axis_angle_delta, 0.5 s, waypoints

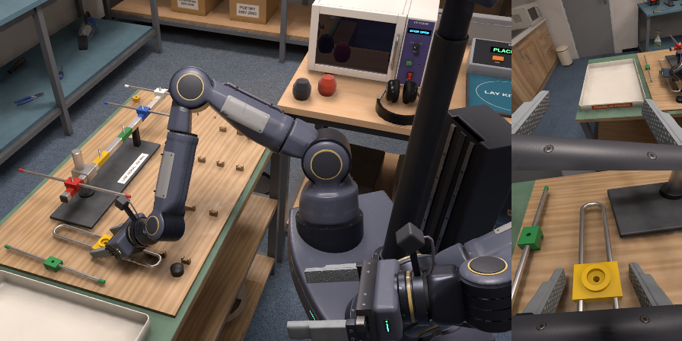R 584 -317 38, 65 -52 -56, -62 -78 0, 75. L 295 256 421, 84 -44 -31, -52 -81 -27, 110. Base. Camera 484 637 972, -23 -75 -62, -96 28 1

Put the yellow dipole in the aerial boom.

right position: 0.0 0.1 -0.1; rotation: -0.26 0.88 -0.39 0.1; gripper: 4.4
left position: 0.0 0.0 0.0; rotation: 0.71 -0.71 0.00 0.1
base: 0.0 0.0 0.0
